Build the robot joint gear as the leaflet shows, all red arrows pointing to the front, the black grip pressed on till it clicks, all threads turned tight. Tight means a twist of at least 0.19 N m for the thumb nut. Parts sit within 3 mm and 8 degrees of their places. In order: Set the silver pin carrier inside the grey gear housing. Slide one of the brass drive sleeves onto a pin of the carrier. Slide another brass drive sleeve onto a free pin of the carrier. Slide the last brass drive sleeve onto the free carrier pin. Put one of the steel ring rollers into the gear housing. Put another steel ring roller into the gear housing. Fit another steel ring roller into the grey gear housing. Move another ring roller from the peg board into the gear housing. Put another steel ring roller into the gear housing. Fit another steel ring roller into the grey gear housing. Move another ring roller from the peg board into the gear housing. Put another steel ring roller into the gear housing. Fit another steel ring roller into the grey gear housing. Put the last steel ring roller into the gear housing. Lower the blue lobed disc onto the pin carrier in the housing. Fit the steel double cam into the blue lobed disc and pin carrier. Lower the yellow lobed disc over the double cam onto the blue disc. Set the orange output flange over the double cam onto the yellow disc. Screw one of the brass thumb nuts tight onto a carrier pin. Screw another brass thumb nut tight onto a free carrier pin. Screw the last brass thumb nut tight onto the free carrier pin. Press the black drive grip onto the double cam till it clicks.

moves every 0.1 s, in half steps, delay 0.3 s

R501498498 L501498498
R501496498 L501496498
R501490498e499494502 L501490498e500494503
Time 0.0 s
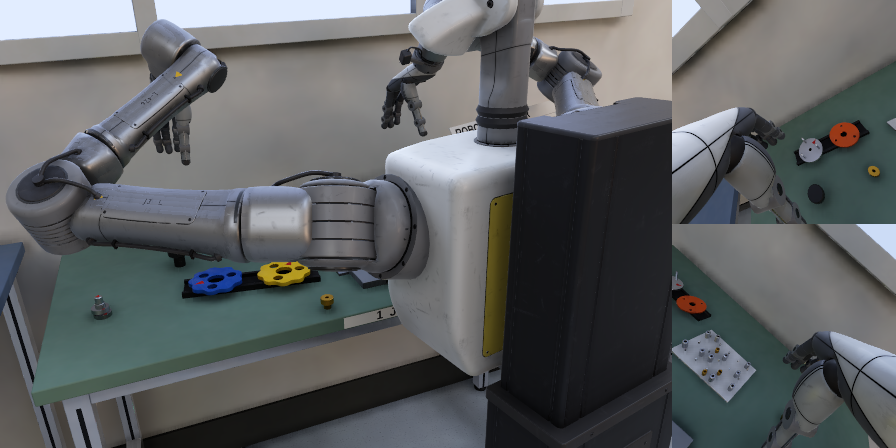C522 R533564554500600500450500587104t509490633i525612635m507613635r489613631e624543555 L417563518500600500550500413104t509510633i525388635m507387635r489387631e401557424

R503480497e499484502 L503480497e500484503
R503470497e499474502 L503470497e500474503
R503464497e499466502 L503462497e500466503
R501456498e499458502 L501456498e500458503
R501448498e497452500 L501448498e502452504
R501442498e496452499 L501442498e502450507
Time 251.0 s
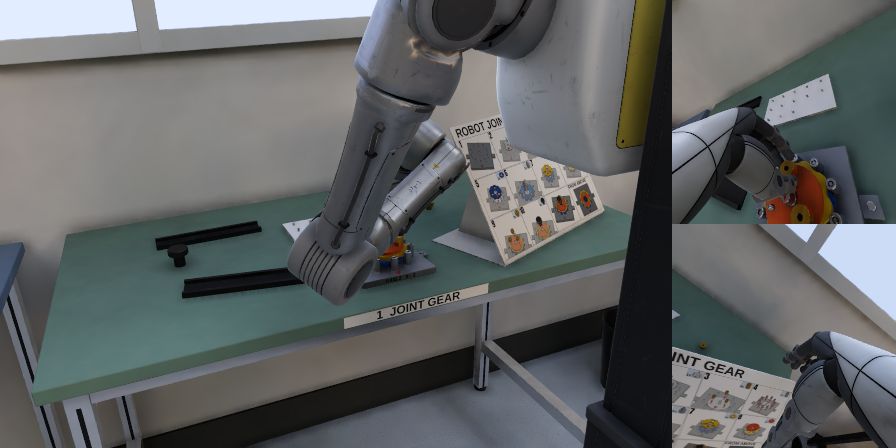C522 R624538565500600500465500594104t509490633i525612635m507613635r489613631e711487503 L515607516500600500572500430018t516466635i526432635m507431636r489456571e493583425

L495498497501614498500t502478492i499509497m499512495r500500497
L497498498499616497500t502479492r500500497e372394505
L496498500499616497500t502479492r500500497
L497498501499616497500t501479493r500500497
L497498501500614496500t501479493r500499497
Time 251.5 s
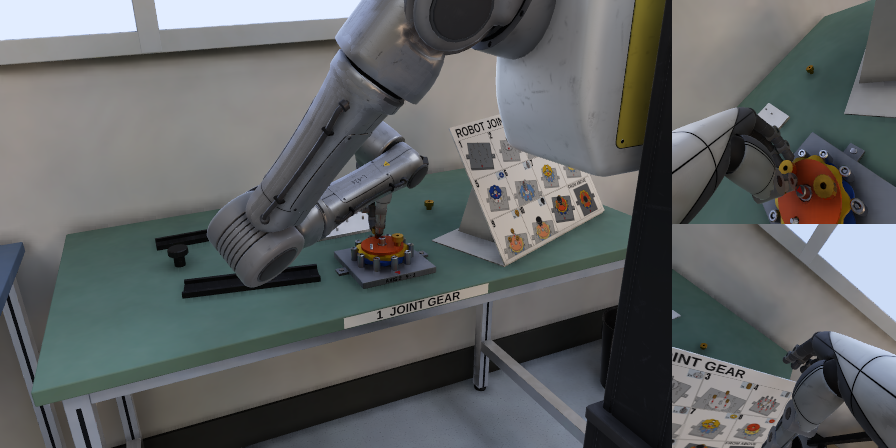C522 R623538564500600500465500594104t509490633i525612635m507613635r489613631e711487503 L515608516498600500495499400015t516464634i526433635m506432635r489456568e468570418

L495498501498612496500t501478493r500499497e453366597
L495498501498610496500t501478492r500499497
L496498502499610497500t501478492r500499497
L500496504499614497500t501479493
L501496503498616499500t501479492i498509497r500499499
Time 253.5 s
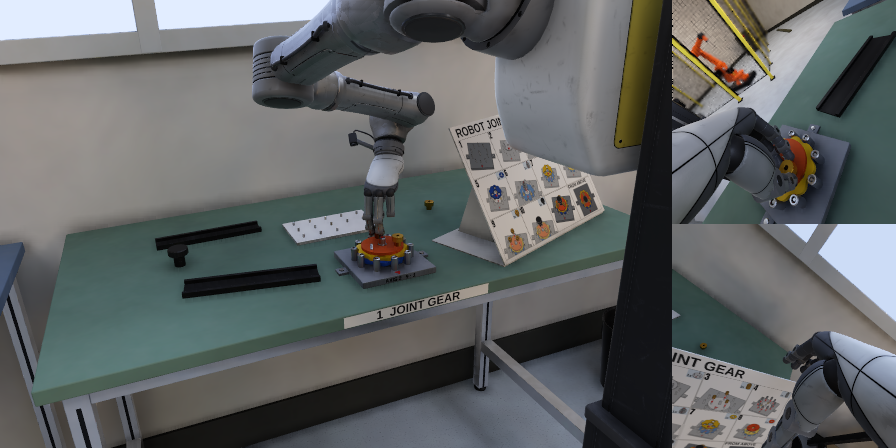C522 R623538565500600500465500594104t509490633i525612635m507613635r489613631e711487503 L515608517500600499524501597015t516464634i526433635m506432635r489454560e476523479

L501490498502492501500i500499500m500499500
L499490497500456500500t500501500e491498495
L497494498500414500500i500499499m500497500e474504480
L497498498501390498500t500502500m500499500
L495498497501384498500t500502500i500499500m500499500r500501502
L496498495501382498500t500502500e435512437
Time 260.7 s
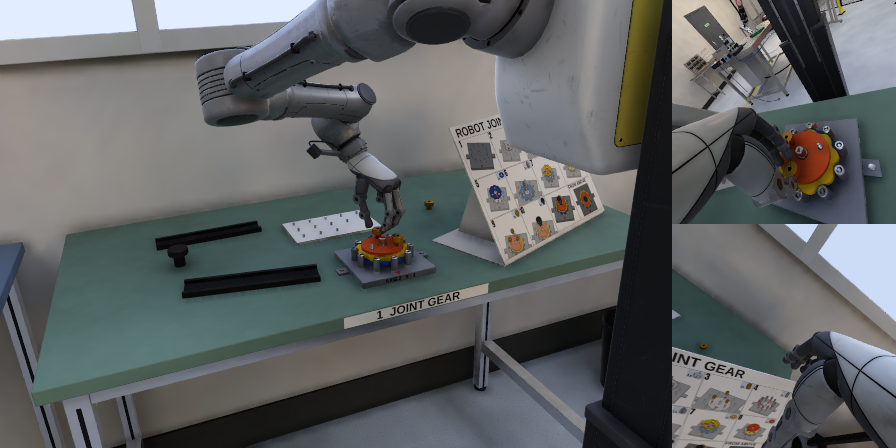C522 R624538565500600500465500594104t509490633i525612635m507613635r489613631e711487503 L514606517499600500410499545023t515469634i526430635m507429635r489455565e456526460

L504498493504394498500r500500501e494598390
L506498494504392498500e526634388
L503498495505388499500e553640401
L502500497504384500500
L503500499503382502500
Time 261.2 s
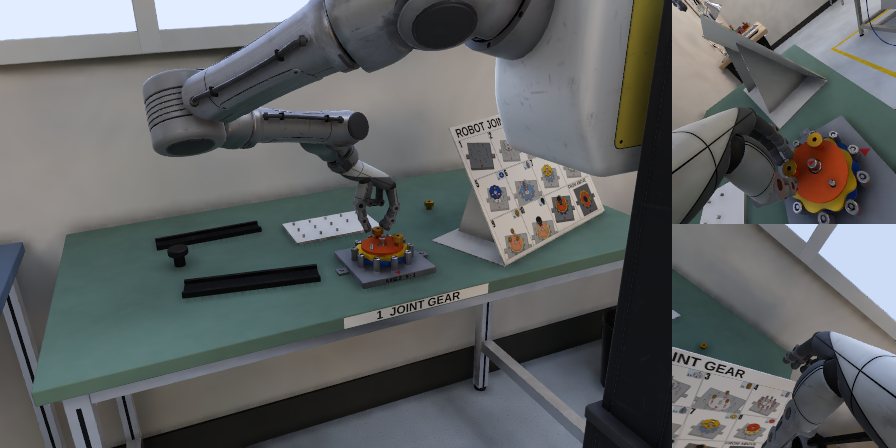C522 R624538565500600500465500594104t509490633i525612635m507613635r489613631e711487503 L514606516499600498414498448024t515469634i526429635m507429635r489456571e445534435

L503498499503382502500
L504498498502382504500
L502500497502382504500
L504498498501382503500e640566546
L504498498500408504500
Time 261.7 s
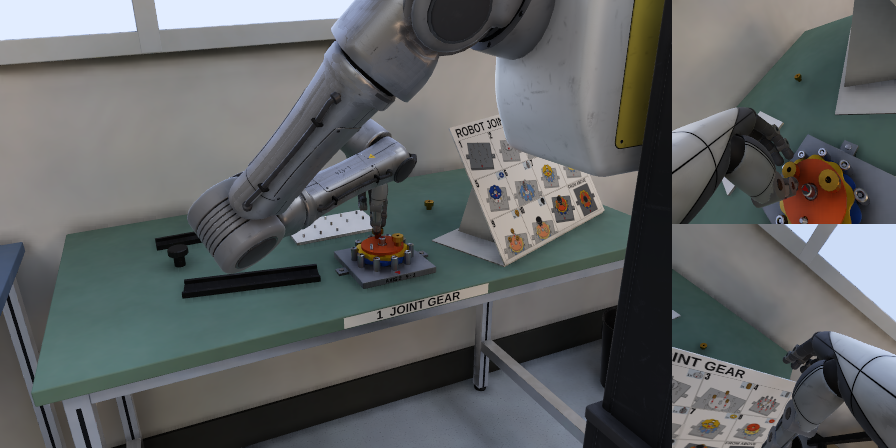C522 R624538565500600500465500594104t509490633i525612635m507613635r489613631e711487503 L515606516501600499501499400024t515469634i526429635m507429635r489456571e465568418

L504498498500452504500
hold
hold
hold
hold
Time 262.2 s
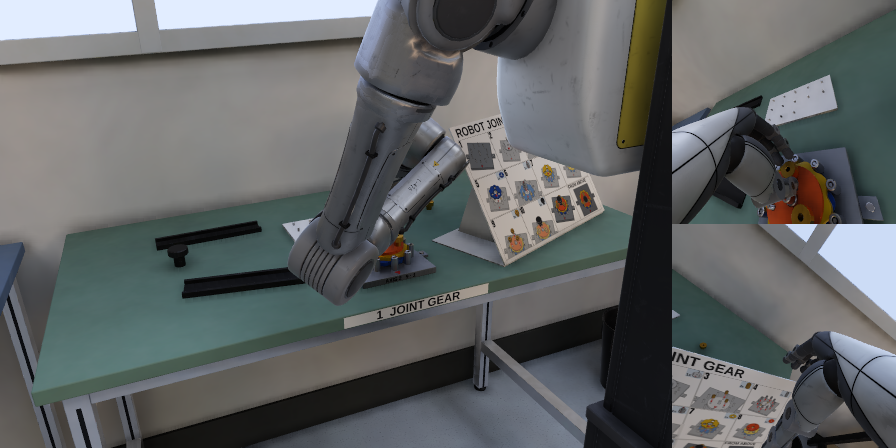C522 R624538565500600500465500594104t509490633i525612635m507613635r489613631e711487503 L515606516500600500575500434024t515469634i526429635m507429635r489456571e494583425

L499504497i500501500m500501500
L498508499500502500500t500497501i500504500m500505500
L497506498500506500500
L498502496500518500500t501496500i500504500m500499500
L498500496500554500500t500497499i500501500m500501499e434476478
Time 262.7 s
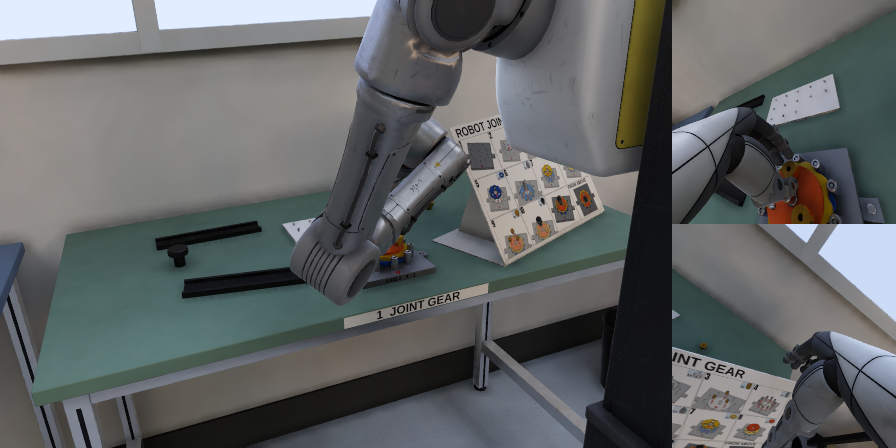C522 R624538565500600500465500594104t509490633i525612635m507613635r489613631e711487503 L515607516500600500575500434024t515469634i526429635m507429635r489456571e494583425

L498500496500592500500t501490497i499504499m500505498r500500498
L496498495499612497500t501483494i498509497m500510497r500500497
L496498495499616497500t502479492i498510496m500510496r500500497e365412482
L497496498501616498500t502480493i498511496m499511496r500500497
L497498498499616497500t501480494r500500497
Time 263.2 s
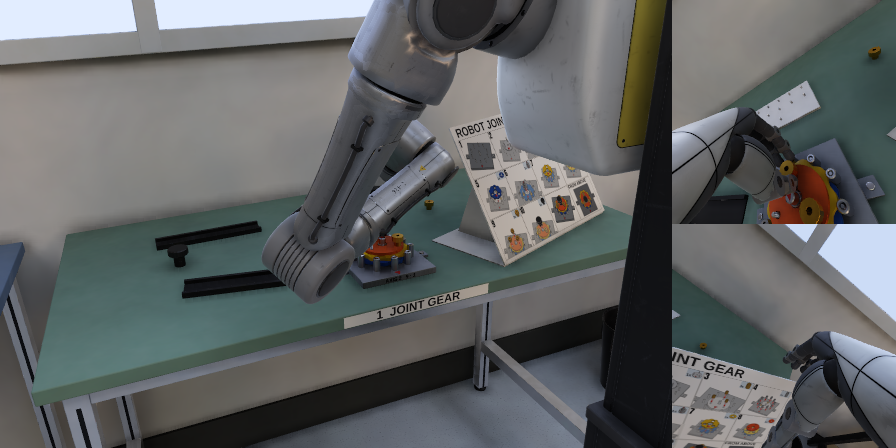C522 R624538565500600500465500594104t509490633i525612635m507613635r489613631e711487503 L515608516499600500546500411018t516466634i526433635m507432635r489456571e481578421

L497498498500616496500t501480493r500500497
L496496500499616495500t501480493r500499497
L495496501498610496500t501480493r500499497e453366597
L495498501499606497500t501480493r500499497
L496496502499608497500t501480493r500499497
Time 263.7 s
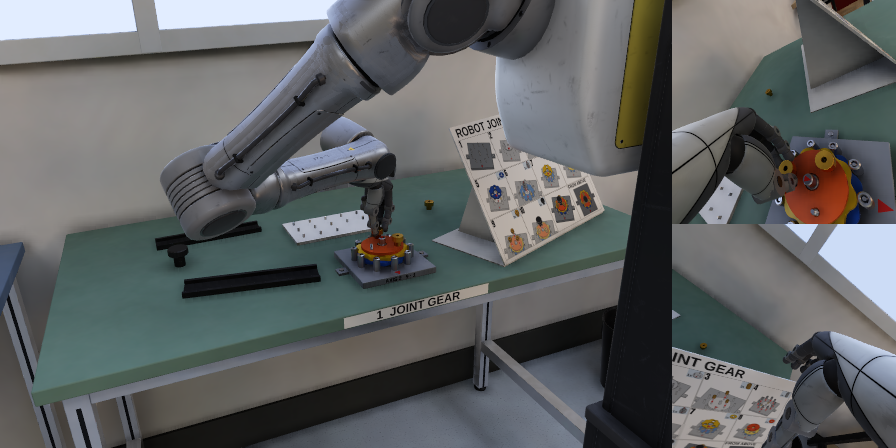C522 R624538565500600500465500594104t509490633i525612635m507613635r489613631e711487503 L515608516498600500446499416015t516465634i525434635m506433635r489456566e451551424

L499496502498612499500t501480493
L501496503498616499500t501480493r500499499
L501496503498618499500t501480493r500499499
L503496502498618499500t500480493
L503496502497616501500t500480493
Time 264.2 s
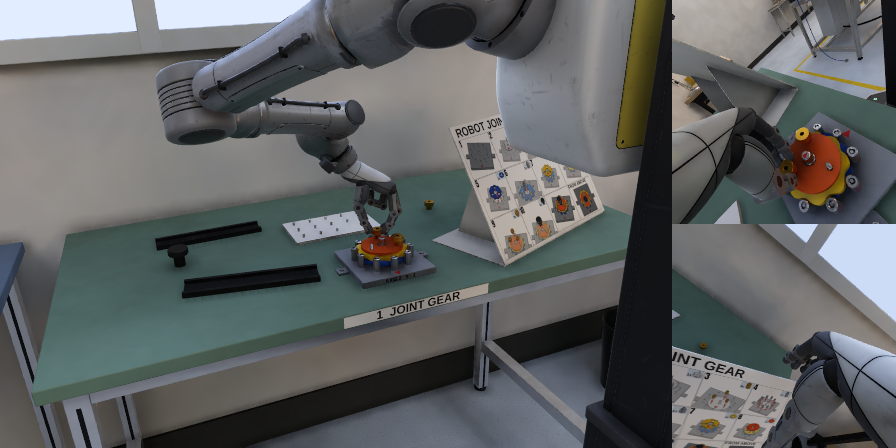C522 R624538565500600500465500594104t509490633i525612635m507613635r489613631e711487503 L514608516499600501400499499015t516464634i525434635m506433635r489455561e448528448

L504496500499616502500t500480493e578486585
L504496500499618502500t500481493
L504496500499618502500t500480493
L505496499498614503500t500481493e559478553
L504496498499578502500t500481493
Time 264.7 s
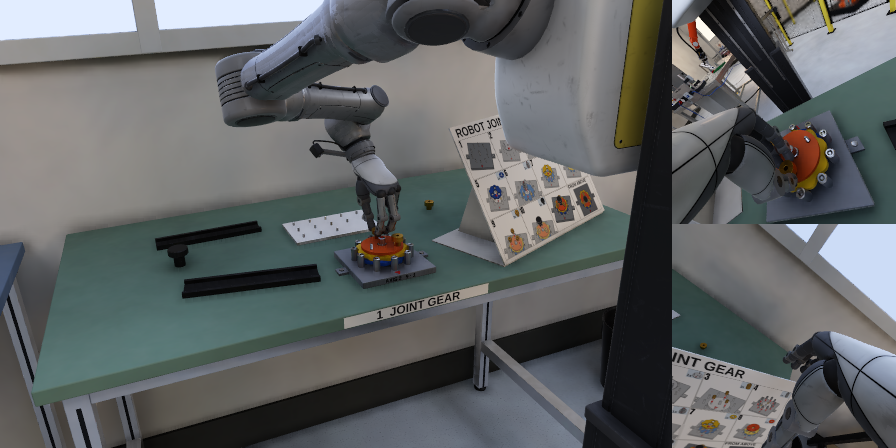C522 R623538565500600500465500594104t509490633i525612635m507613635r489613631e711487503 L514608517501600501449500586015t516464634i525434635m506433635r489454560e465527470

L504496498499534502500t500480493
Lt499481493
Lt499481493
Lt499483494i499509497m500509496
Lt500493498i500504499m500504499
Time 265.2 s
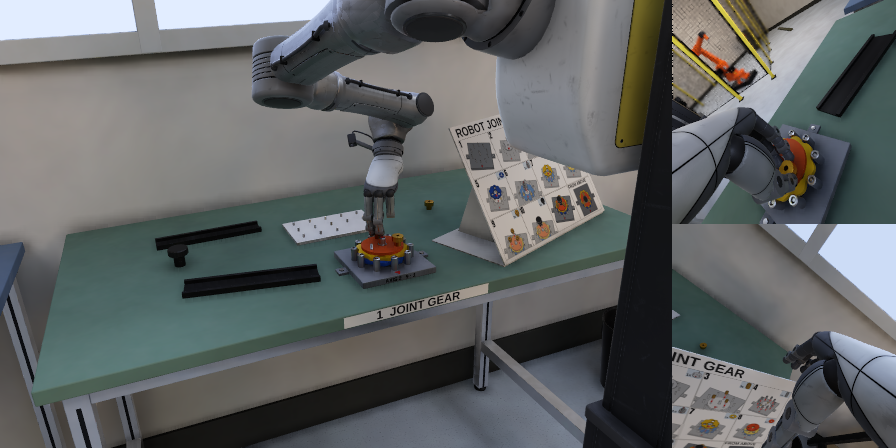C522 R624538565500600500465500594104t509490633i525612635m507613635r489613631e711487503 L515608517500600499524500597015t516464634i525433635m506433635r489454560e476523479

L502494497t500501500i500499500m500499500
L502492497502498501500
L501490498502494501500i499499500m500499500
L501490498500460500500t500500499i499499500m500499500e491496495
L498494499501416498500t500501500i500499500m500498500e474504480
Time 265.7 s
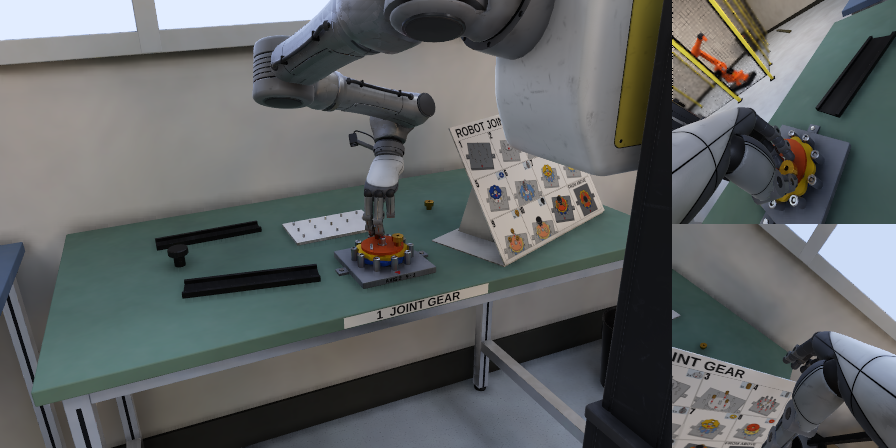C522 R624538565500600500465500594104t509490633i525612635m507613635r489613631e711487503 L515608517500600499524501597017t516466634i526433635m506432635r489454560e476523479

L495496497501390498500
L493498496500384500500m500499500
L496500495500382500500t500501500r500500501e437512438
L498498496501382498500t500501500r500502505
L498496496502382497500t500502500i500499500m501500500r500503507e428506417
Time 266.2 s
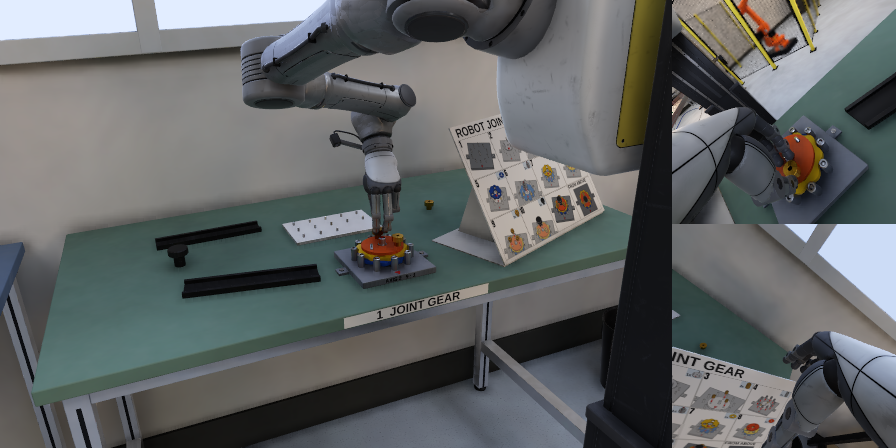C522 R624538565500600500465500594104t509490633i525612635m507613635r489613631e711487503 L515606517499600500474499597021t516467634i526430635m506430635r489454560e470523475

L497498494501382498500r500502507
L499498495501386498500m501499500r500501506
L499500495503390499500
L499500495504394498500e462522413
L504498493504398498500r500500501e489584396
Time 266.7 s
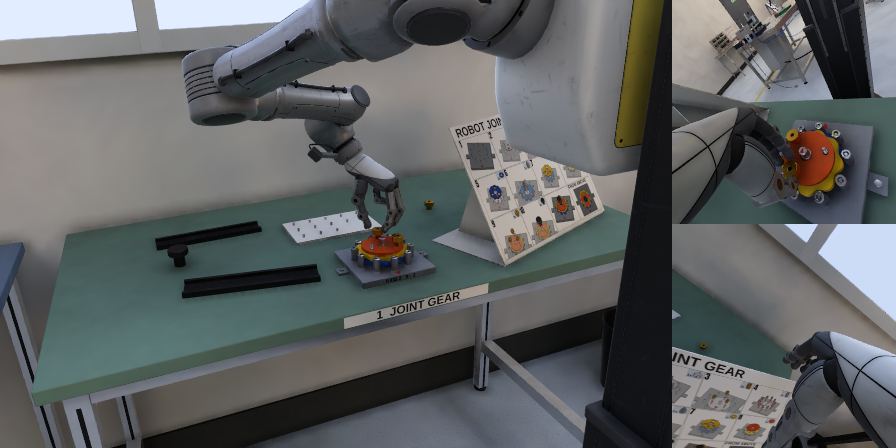C522 R624538565500600500465500594104t509490633i525612635m507613635r489613631e712487503 L514606517498600499403499525023t515469634i526430635m507430635r489456567e452525456

L506498494504396498500e518628390
L503498495504388500500e545642399
L502498497504384500500
L501500498504382500500
L503500499503380502500
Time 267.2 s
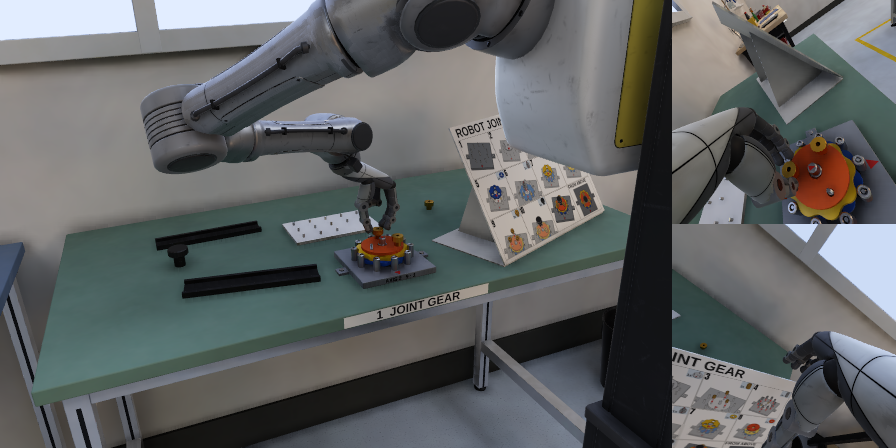C522 R624538565500600500465500594104t509490633i525612635m507613635r489613631e711487503 L514607516499600498424498435024t515469634i526429635m507429635r489457571e446539431

L503498499502380504500
L503498499501380503500
L504498498501382503500e639570544
L502500497500400504500
L502498497500442504500
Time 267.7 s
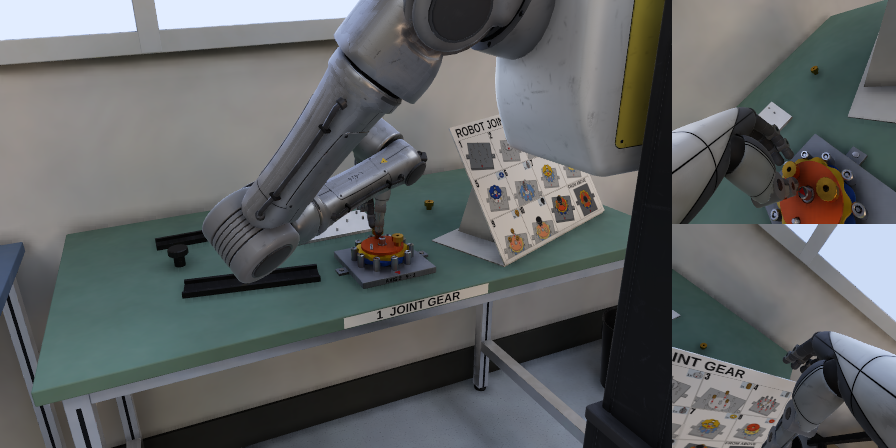C522 R624538565500600500465500594104t509490633i525612635m507613635r489613631e711487503 L515606516501600499519499402024t515469634i526429635m507429635r489457571e470572419

hold
hold
hold
hold
L501504498m500501500
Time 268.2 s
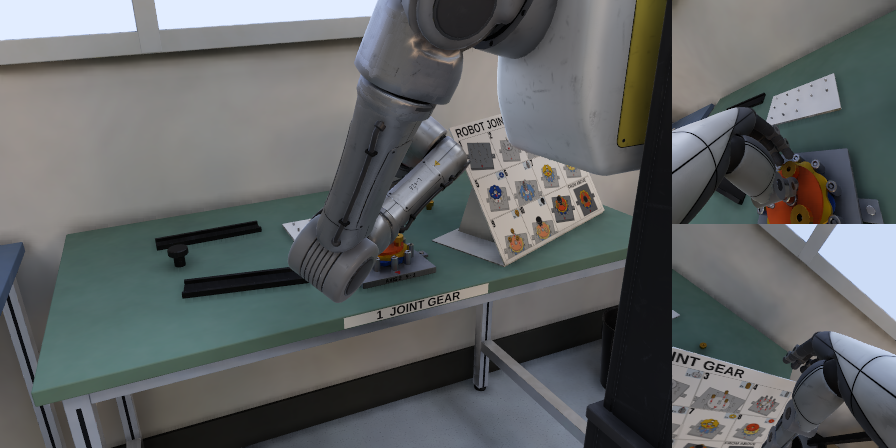C522 R624538565500600500465500594104t509490633i525612635m507613635r489613631e711487503 L515606516500600500577500436024t515469634i526429635m507429635r489457571e493582426

L500510500502500501500t500497501i500504500m500504500
L498510499502504501500m500505500
L498504496500518500500t501496500i500505500m499500500
L498500496500556500500t500499500i500501500m500501500e430476478
L498498496500592500500t501486496i499506498m500507497r500500499
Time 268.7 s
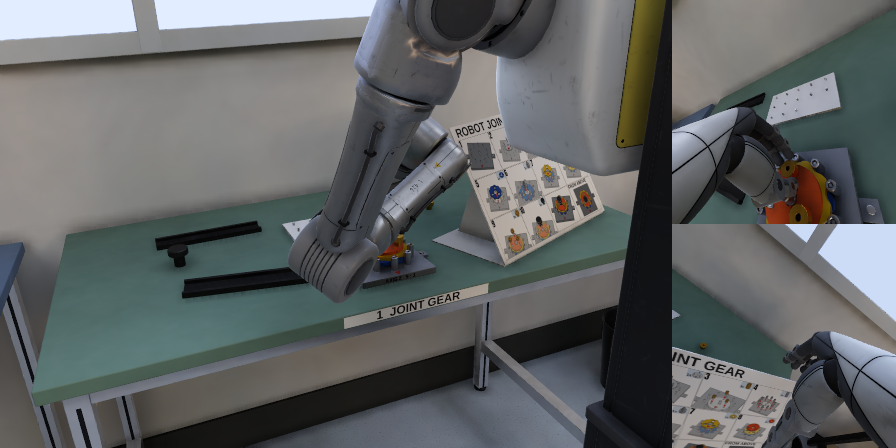C522 R624538565500600500465500594104t509490633i525612635m507613635r489613631e711487503 L515607516500600500577500436023t515469634i526430635m507430635r489457571e493582426

L496498495499612497500t502475491i498512496m500513495r500500497e367430467
L496498495499616497500t504465484i497517493m499517492
L495496497501616498500t504466485r500500497
L497496498499616497500t504467485i497517494m499518492r500500497
L496496500499618497500t503467485r500500497
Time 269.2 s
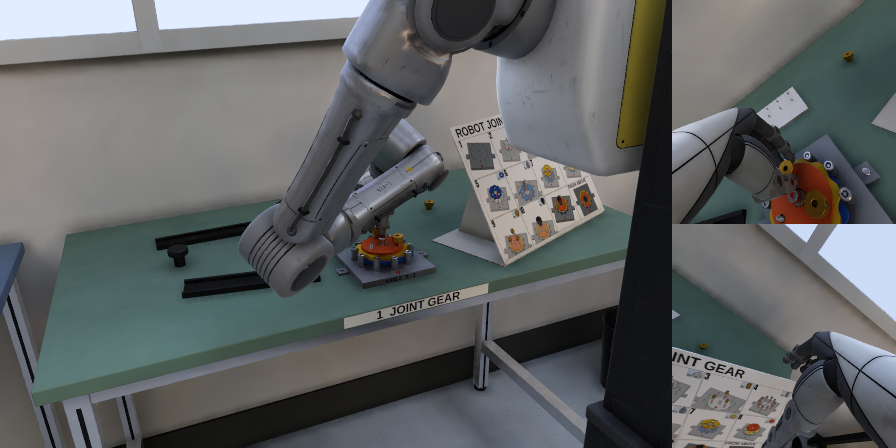C522 R624538565500600500465500594104t509490633i525612635m507613635r489613631e711487503 L515608516499600499529500404016t516465634i526434635m507432635r489457570e474574420

L496496500500616496500t503467485i497516494r500500497
L495496501499610497500t504466485r500499497
L495496501498602499500t503467485i497515494m499516493r500499497
L496496502498602499500t503468486e515430601
L498496503497608498500t503469486r500499498
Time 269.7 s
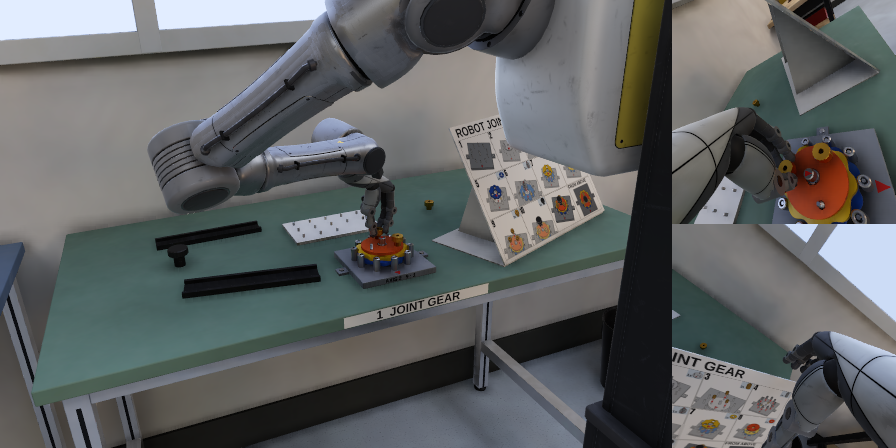C522 R623538565500600500465500594104t509490633i525612635m507613635r489613631e711487503 L515609516498600500431499428014t516464634i526435635m507433635r489457565e447543428

L500496504497614498500t503470487
L501496503498616499500t503470487r500499499
L502496504498618499500t503469487r500498499
L503496502497618501500t502470487e581494596
L504496500499618502500t502470487
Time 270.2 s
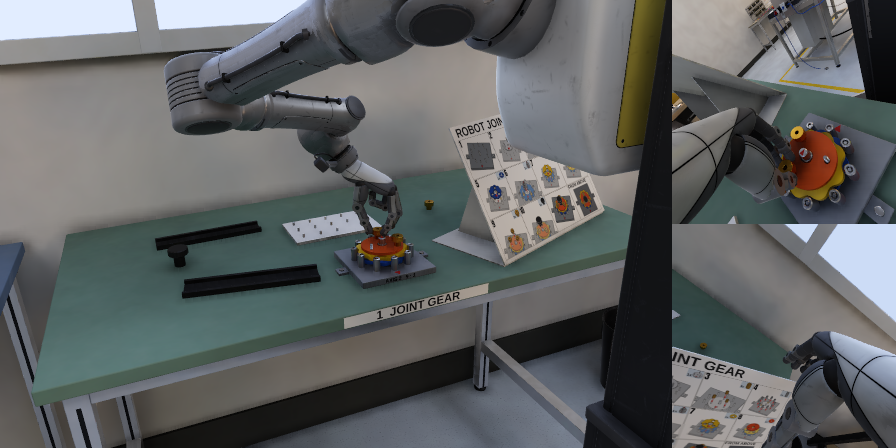C522 R624538565500600500465500594104t509490633i525612635m507613635r489613631e711487503 L514609516499600501401499515014t516464634i527435635m506433635r489455561e450526452

L504496498499618502500t502471487m501514493
L502496497498618503500t502471487i496519492m501512494e571486562
L500496496500618504500t502472488m501508496
L498496496501588503500t501476490i495520492m500504498
L497496498499542502500t500480493i495521493m500498501
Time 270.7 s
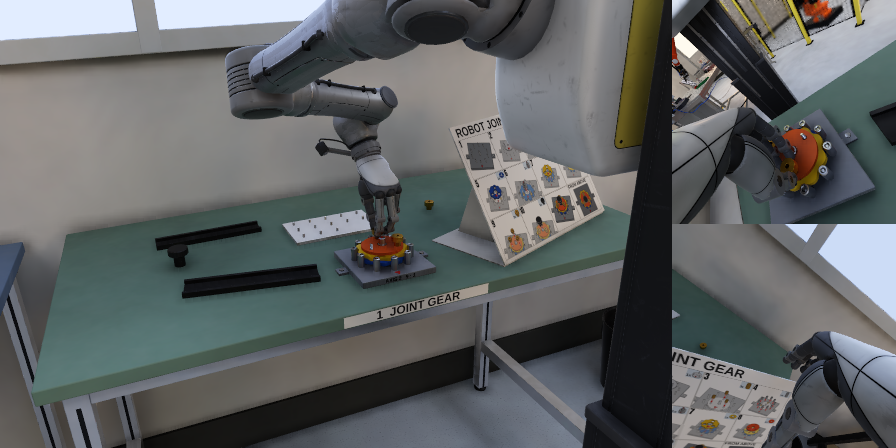C522 R624538565500600500465500594104t509490633i525612635m507613635r489613631e711487503 L515609517501600501464500593012t516463634i527431636m506437634r489453560e468526473

Lt500478491i496524491
Lt501473488i497526490m500499501
Lt501474489i498525491
Lt500488496i500512497
L494498499t500501500i501500500
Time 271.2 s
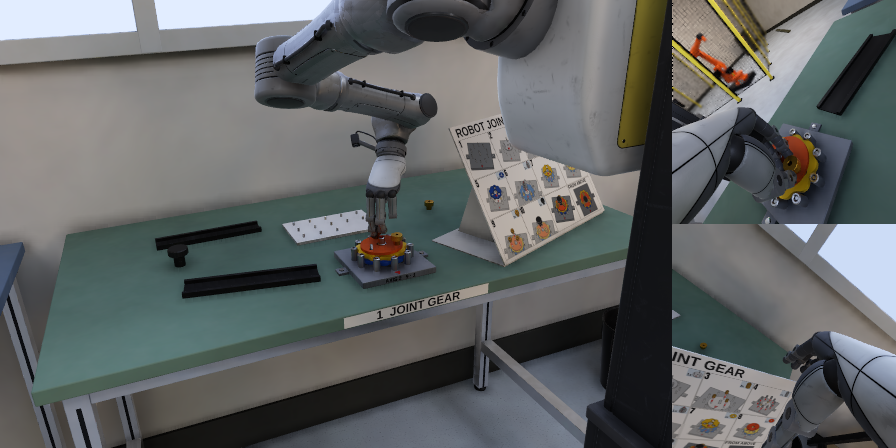C522 R624538565500600500465500594104t509490633i525612635m507613635r489613631e711487503 L516608517500600499525500597009t517461633i524429636m506442632r489453560e476523479

L493498500502498501500i499500500m500499500
Lt500501500i499500500m500498500
L496496500t500501500i499500500m500497500
Lt500502500i500500499m500497500
L497494498t499505500i500497499m500492501r500501501
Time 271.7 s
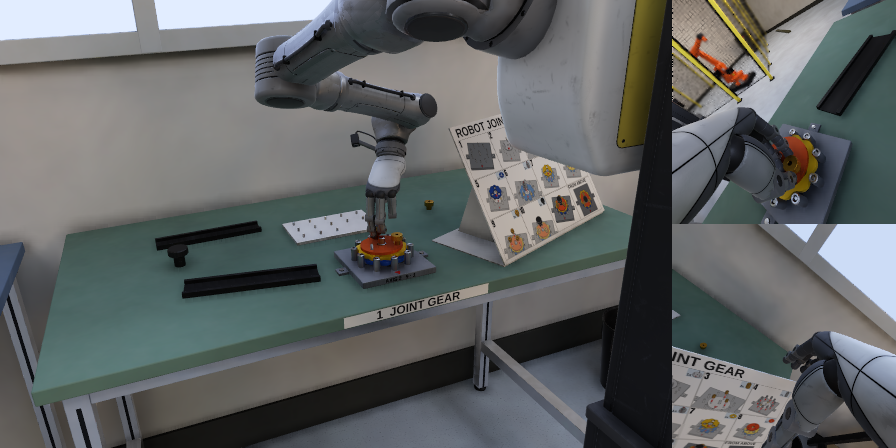C522 R624538565500600500465500594104t509490633i525612635m507613635r489613631e711487503 L515608517500600500524501597012t516462633i525426637m506442632r489453560e476523479

L498492499t499506501i501498499m501488503r500502505
L498492499t499505501i501499499m501486504r500503507
L499494497500496500500t499504501i501501500m501489503r500503507
Li500503500m500498501r500501506
L499494497i500503500m500502500
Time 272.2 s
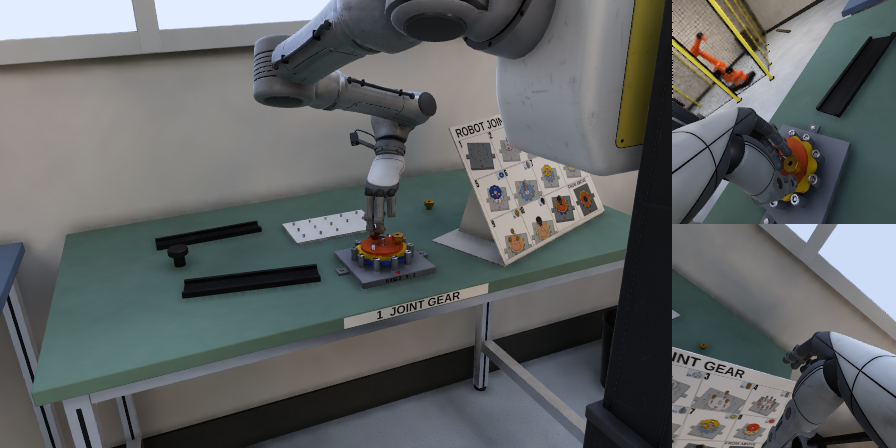C522 R624538565500600500465500594104t509490633i525612635m507613635r489613631e711487503 L515607517499600500524500597022t516467633i525423636m506434633r489454562e476523479

L498496496501470498500i500503500
L498498496503422499500i500503500r500500501e474506480
L496500495502390501500
L495498497501380498500i500501500
L496498495501380498500e435512437
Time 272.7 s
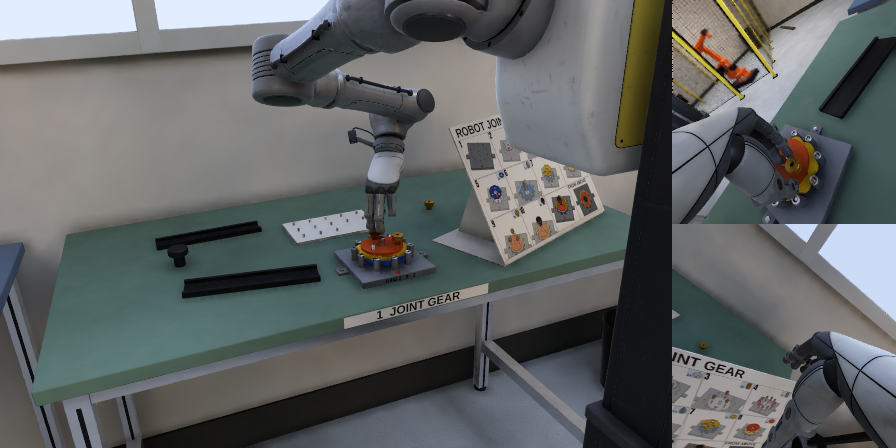C522 R624538565500600500465500594104t509490633i525612635m507613635r489613631e711487503 L515606517500600500515500599028t515471634i525426636m507427635r489456571e475523479

L498498496501380498500
L498498496502378497500e428506417
L499498495502378497500
L499498495502384497500
L499500495504392498500
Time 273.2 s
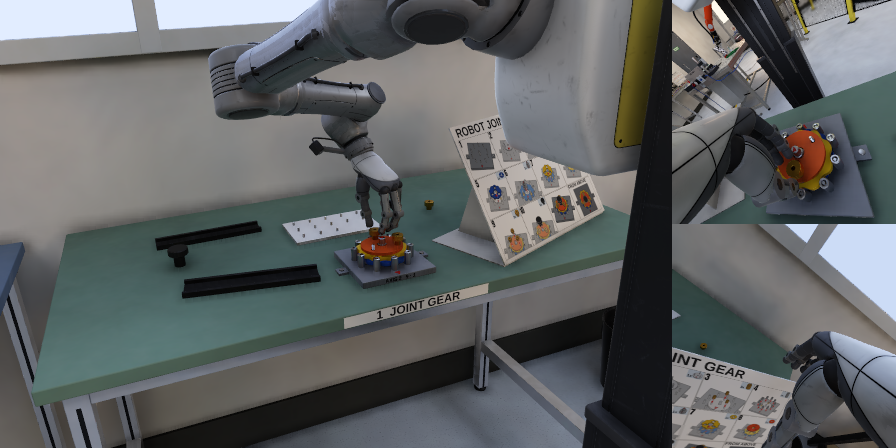C522 R623538565500600500465500594104t509490633i525612635m507613635r489613631e711487503 L514607517498600500423498563027t515471634i525428636m507428635r489457571e460525465

L499498495504408498500
L503496495502448497500
L504496498502482497500
L501500498
hold
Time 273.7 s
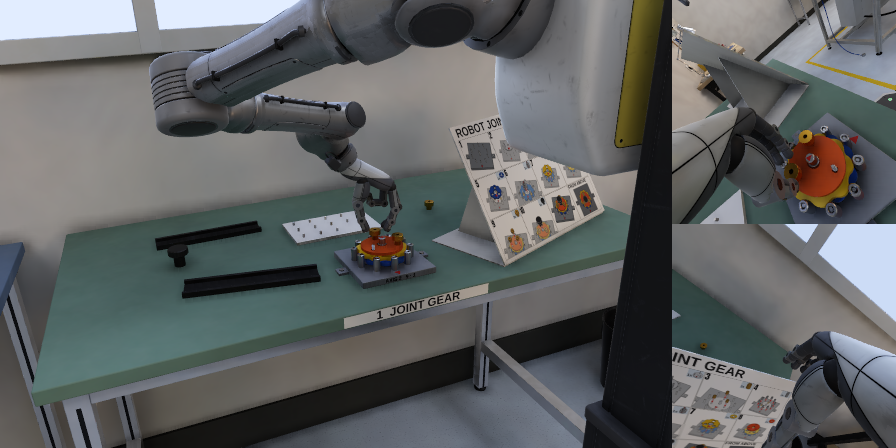C522 R624538564500600500465500594104t509490633i525612635m507613635r489613631e711487503 L514607517498600499405498470027t515471634i525428636m507428635r489457571e445526443

L498500496t500499500i500503500m500502500
L494508494i500506500m500505500
L491514492500502500500
L495510493500506500500i500506500m500505500
L498502496500508500500i500502500m500505500
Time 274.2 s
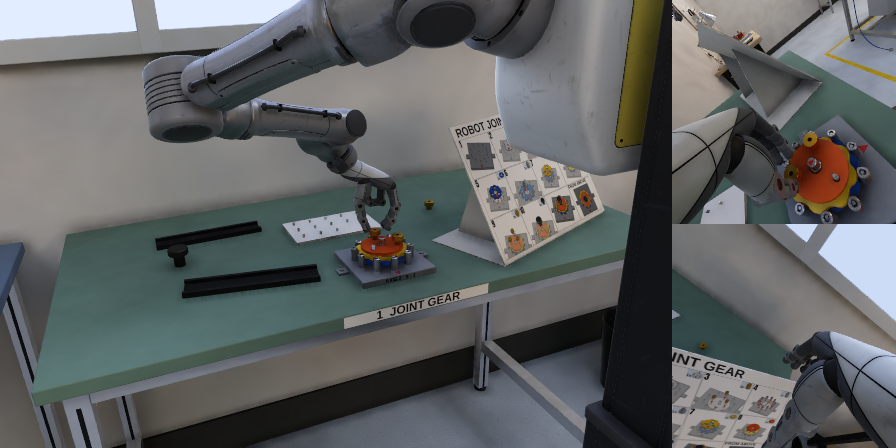C522 R624538565500600500465500594104t509490633i525612635m507613635r489613631e711487503 L514607517500600500407500463026t515471634i525428636m507428635r489457571e444526441

L498500496500512500500t501492498i499504498m500503498
L499500497500520500500t502478494i498510496m500508496r500500497
L503498499500536500500t504466486i497517493m499515492
L506496501500554500500t504462482i497521492m499518491r500500497
L506496501500564500500t504464484i497520492m499517492r500500497
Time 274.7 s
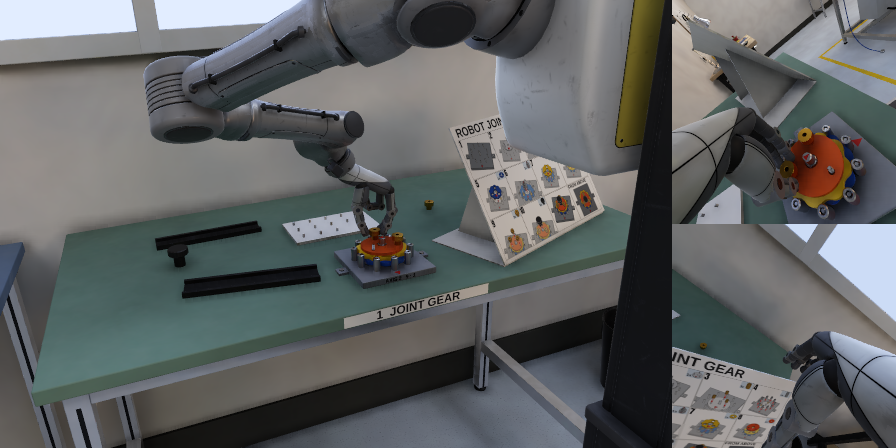C522 R624538565500600500465500594104t509490633i525612635m507613635r489613631e711487503 L513609516500600500405500468019t515469634i526434636m507434635r489457571e444527442

L503496502500566500500t504464482i496521491m499518491r500500497e535496560
L500496500500568500500t504464482r500500497
L498496499500560500500t504464483r500499497
L498496499499536502500t503465483i498524490r500499497
Lt503465483r500499497
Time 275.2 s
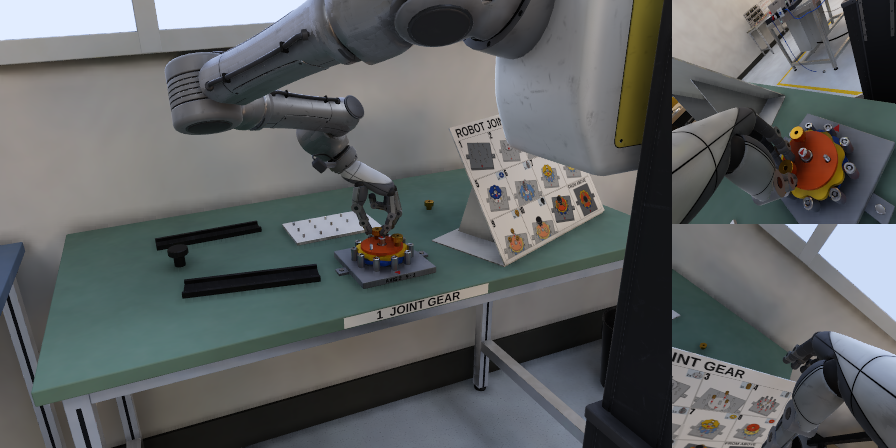C522 R624538565500600500465500594104t509490633i525612635m507613635r489613631e711487503 L514609516500600501401500514014t516465633i526434635m505435634r489456566e450526452

Lt503465483r500499498
Lt503466484i493521491r500499498
Lt502467484i492518492r500499499
Lt502467484r500499499
L501496498t502467484m502518491
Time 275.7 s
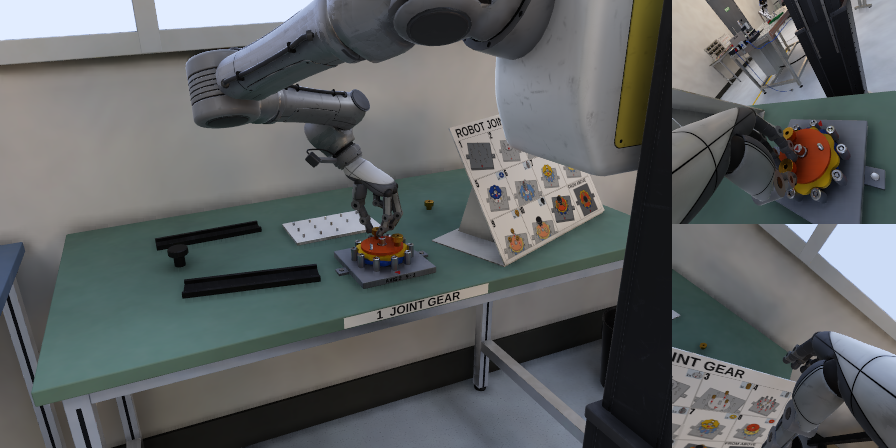C522 R624538565500600500465500594104t509490633i525612635m507613635r489613631e711487503 L514609517500600500408500540010t516463633i530437635m504436634r489455562e455526459

Lt502466484i495522490
Lt502466484
Lt502466484
L500496496t501467484i493520491
Lt501471487i493519491m502517491
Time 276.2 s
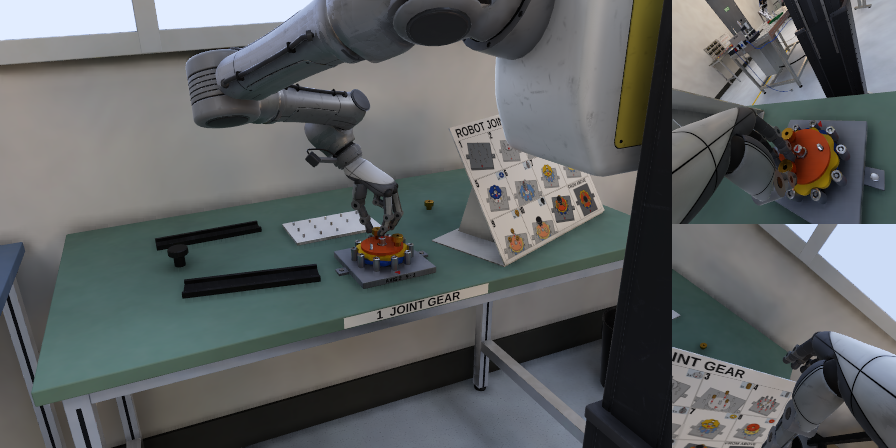C522 R624538565500600500465500594104t509490633i525612635m507613635r489613631e711487503 L514609517500600500408500540012t516463633i527435635m504435634r489454560e455526459

L500494496t500486495i497508497m501508497
L501492498t500499500i501501500m499500500
L499492497500500500500t500500499i501500500m499500500
L499490497500498500500t500500499m500499500
L499490497500468500500t500500499i500500499
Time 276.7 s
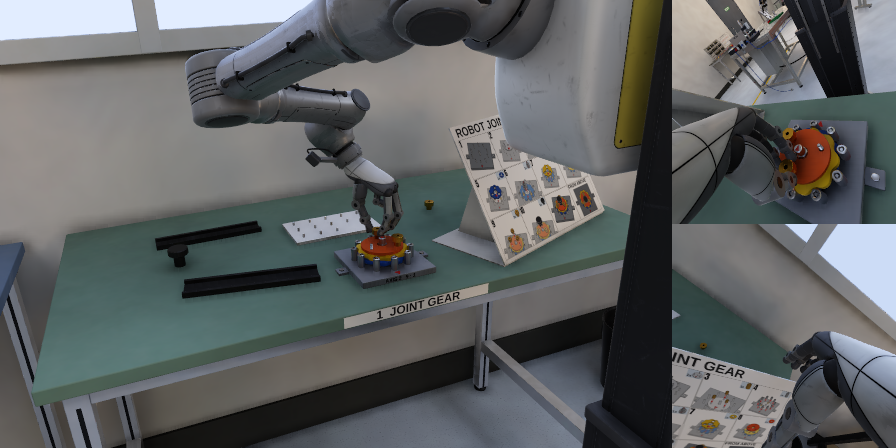C522 R624538565500600500465500594104t509490633i525612635m507613635r489613631e711487503 L514608517500600500408500540012t516464633i529435635m504435635r489454560e454526459

L500490496502430501500t500501500i500499499m500498499e460490449
L497494494502404501500t499505501i500494500m500495500r500501502
L495498493503398499500i498493500m502495500r500501505
L497498494502426497500i497495501m503497501r500501506
L500498496502466497500t500502501i497498501r500501506
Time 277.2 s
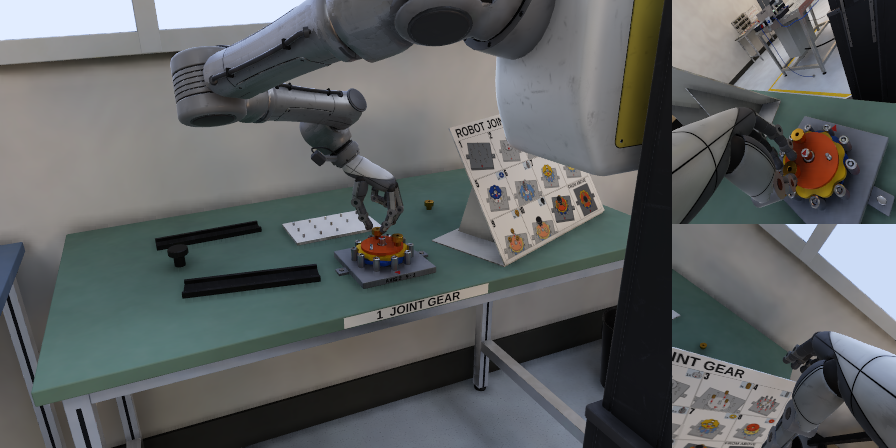C522 R624538565500600500465500594104t509490633i525612635m507613635r489613631e711487503 L514606517499600500400499508016t516466633i530434634m503432634r489454560e450524454

L501500498r500501505
Li499500500r500501504
Lt500499500i499502500m501501500r500501503
L500504496t501496500i499506500m501504500
L500512496t501495500m500505500
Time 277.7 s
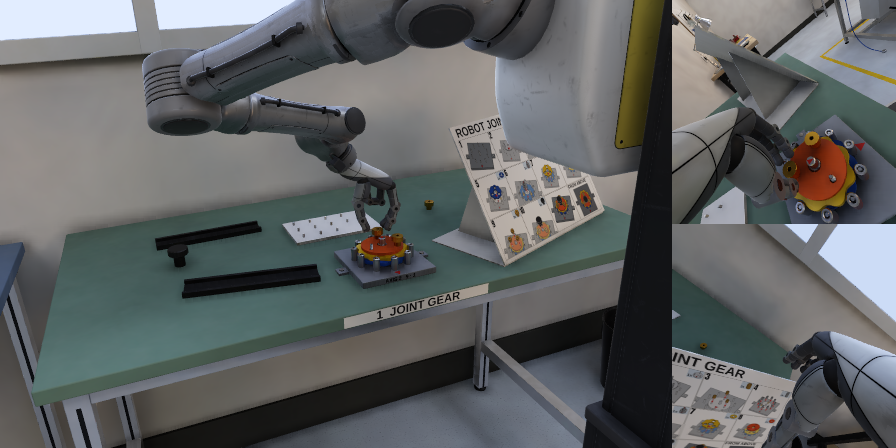C522 R624538565500600500465500594104t509490633i525612635m507613635r489613631e711487503 L514606516500600500406500466027t515471634i527428636m506428635r489456569e444524443

L499512497500502500500i500506500m500505500
L498506499500506500500t501496500i500501499m500500499
L498502499500510500500t501490497i499507498m500505498r500500499
L499502497500514500500t503474490i497514494m499513494r500500497
L499500497500528500500t505462481i496522491m499520491
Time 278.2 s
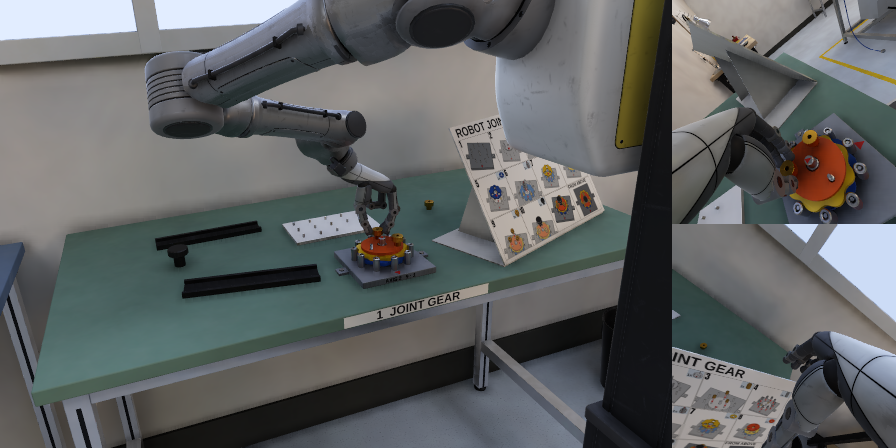C522 R624538564500600500465500594104t509490633i525612635m507613635r489613631e711487503 L514608516500600500406500467018t516467634i526433636m507432636r489457571e444525443

L499500497500548500500t505461481i496522491m499519491r500500497
L500498500500566500500t504462481r500500497
L501498498500578500500t504463481r500500497
L501498498500560500500t504463481i497524490r500500497
L501498498500530500500t504463481r500499497
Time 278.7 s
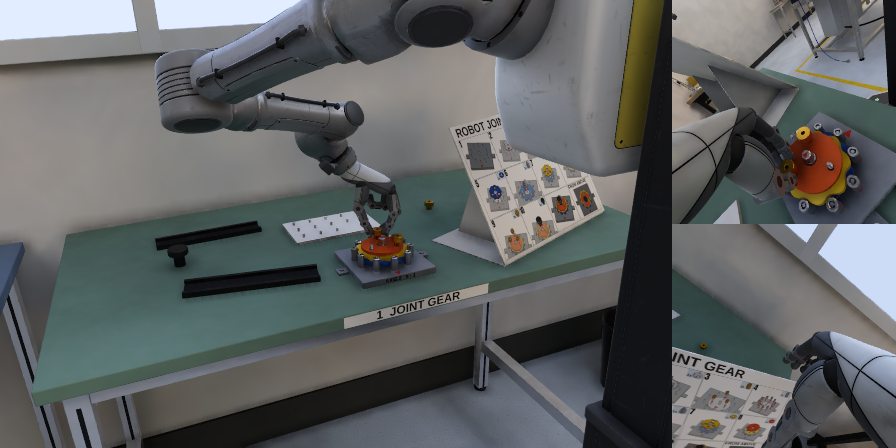C522 R624538565500600500465500594104t509490633i525612635m507613635r489613631e711487503 L514609517500600501400500494014t516464633i525433635m506435634r489457567e446525447

Lt504463482r500499497
Lt504463482m500516492r500499497
Lt503463481r500499498
Lt503466484i498523491m500514493
L499496497500500500500t501484495i500510497m501507497
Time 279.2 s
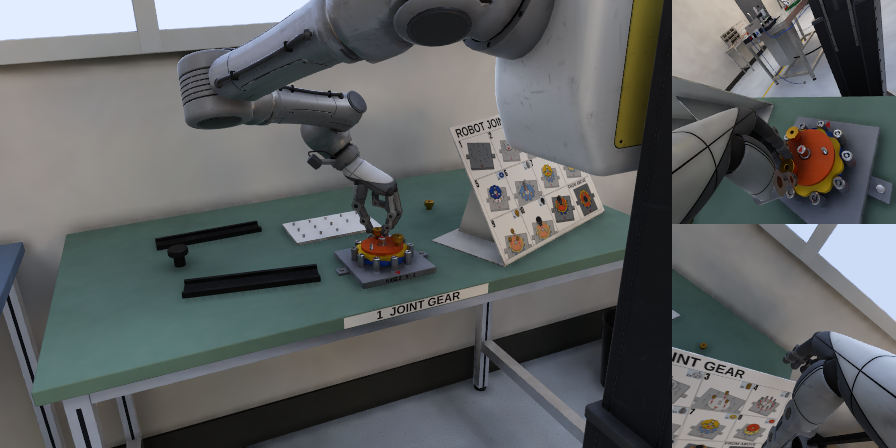C522 R624538565500600500465500594104t509490633i525612635m507613635r489613631e711487503 L514608517501600501404500528014t516464633i524432636m505436634r489456563e452526456

Lt500501500i501500500m501500500r500501501
L500494496500500500500i500499500m501499500
L500492496502498501500m500499500e500490504
L499490495502468501500t500499500i499499500m500499500
L498490496500428500500t500500499i500498500m500498500
L497494494500406500500t499504500i500496500m500495500r500500502
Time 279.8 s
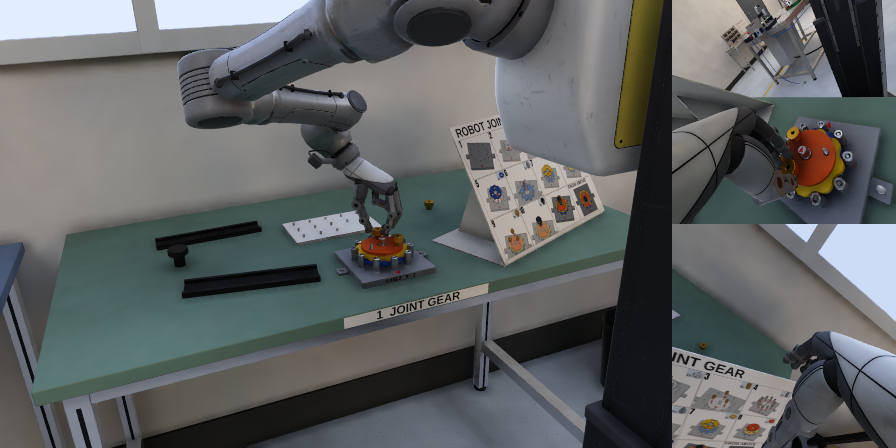C522 R624538565500600500465500594104t509490633i525612635m507613635r489613631e711487503 L514608517501600500404500527018t516467634i524430636m505435635r489456562e452525456

L497496494500402500500i501497500m501495500r500501505e465518424
L501496494502426497500i501499499r500501506
L502498497502464497500i501501499r500500506e494532462
L500498500503490499500i501501500r500500504
hold
